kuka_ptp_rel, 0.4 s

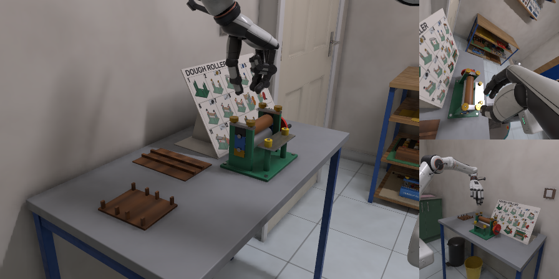R joints -15 34 63 -81 138 76, 640 37 257, 0 0 -100, -45 -89 0, 30, tips 21 40 177, 34 92 178, 9 92 178, -14 57 93, -30 55 85. Torso joints 483. Base. Camera 165 882 496, 54 -76 -38, -81 -58 1

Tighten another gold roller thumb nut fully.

END
